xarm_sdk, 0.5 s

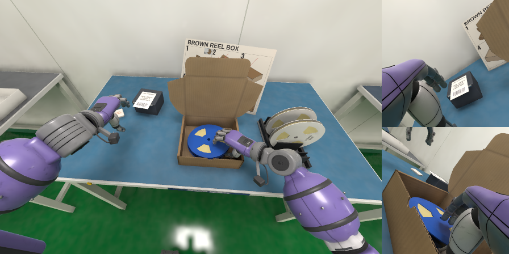R 451 -77 57, 29 35 -89, 56 69 46, 51, tips 14 11 123, 21 76 125, 4 77 125, -13 77 122. L 467 281 173, 42 2 -91, -90 -7 -42, 74, tips 15 -2 125, 21 -91 125, 4 -92 125, -12 -92 122. Base. Camera 141 8 556, 62 7 -78, 11 -99 0
right.set_servo_cartesian([451.3, -76.9, 56.7, 152.7, 0.1, 140.5])
right.set_gripper_position(450)
right.move_thumb(14.2, 10.6, 123.0)
right.move_index(20.9, 76.1, 125.2)
right.move_middle(3.8, 76.8, 125.1)
right.move_ring(-12.8, 76.7, 121.5)
left.set_servo_cartesian([467.4, 280.8, 172.8, -155.1, -0.4, -85.9])
left.set_gripper_position(657)
left.move_thumb(15.1, -2.2, 124.6)
left.move_index(21.0, -91.1, 125.2)
left.move_middle(3.8, -91.7, 125.3)
left.move_ring(-12.4, -91.9, 121.6)
base.move(0.0, 0.0, 0.0)

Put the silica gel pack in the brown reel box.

right.set_servo_cartesian([450.4, -78.0, 57.7, 152.9, 0.0, 140.6])
right.set_gripper_position(400)
right.move_thumb(14.8, 16.8, 124.0)
right.move_index(20.6, 76.8, 125.3)
right.move_middle(3.8, 76.4, 125.1)
right.move_ring(-12.7, 76.9, 121.5)
left.set_servo_cartesian([467.4, 280.9, 172.8, -155.1, -0.4, -85.9])
left.set_gripper_position(655)
left.move_thumb(15.3, -2.4, 123.8)
left.move_index(21.0, -90.9, 125.0)
left.move_middle(4.1, -92.3, 125.3)
left.move_ring(-12.5, -91.7, 121.6)
base.move(-0.2, -0.2, 0.0)
